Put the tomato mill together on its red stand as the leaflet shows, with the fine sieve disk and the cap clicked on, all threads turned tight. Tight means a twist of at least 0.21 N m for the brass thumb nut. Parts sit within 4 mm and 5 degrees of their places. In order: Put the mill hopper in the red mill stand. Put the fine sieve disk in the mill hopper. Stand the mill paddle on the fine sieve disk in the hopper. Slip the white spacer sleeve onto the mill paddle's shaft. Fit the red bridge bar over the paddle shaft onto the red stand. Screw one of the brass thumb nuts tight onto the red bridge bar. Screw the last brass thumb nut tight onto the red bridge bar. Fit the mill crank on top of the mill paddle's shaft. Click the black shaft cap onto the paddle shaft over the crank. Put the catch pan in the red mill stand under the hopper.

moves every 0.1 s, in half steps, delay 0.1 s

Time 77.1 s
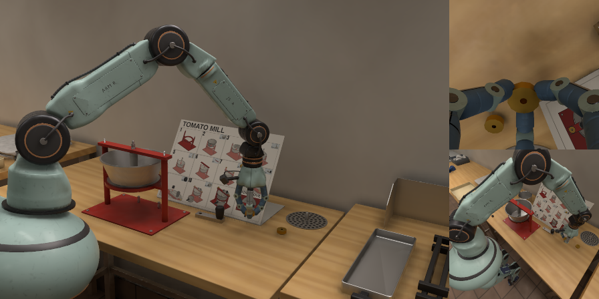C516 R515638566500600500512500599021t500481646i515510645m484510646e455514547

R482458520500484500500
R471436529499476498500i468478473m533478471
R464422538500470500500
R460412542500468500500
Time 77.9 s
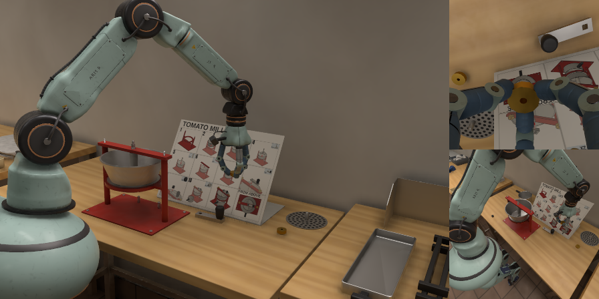C516 R502608580501600500474501597021t500481646i516510645m485510645e438498548

R446424546500460500500
R434434549498456501500
R424446548498454501500i468478473m532477472
R416464546501454502500
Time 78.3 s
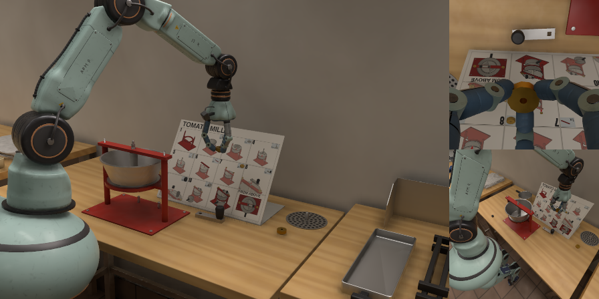C516 R489592591500600499445501584021t500481646i516510645m485510645e426490547

R408476545501454502500
R405488543501454502500
R404496541500454500500
R404500541500454500500
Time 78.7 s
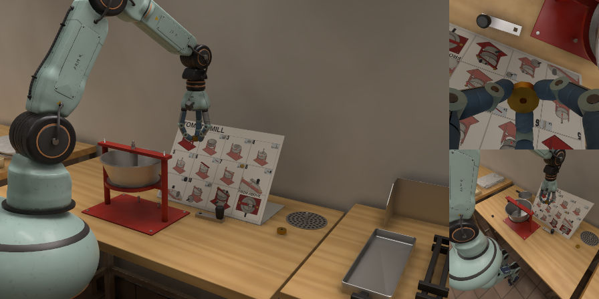C516 R469588600500600500420500560021t500481646i516510645m484509645e415485546

R403500540499452503500
R399498535499452503500
R398498528501454502500
R396498525501454502500
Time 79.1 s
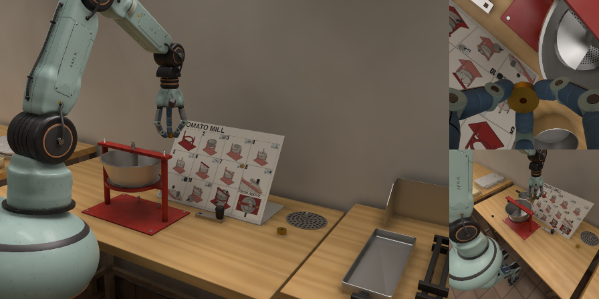C516 R448588609500600499404501528021t500481646i516510645m484509645e407482545

R396498518501454502500
R394496510501452502500
R393496504501452502500
R395494500500454500500
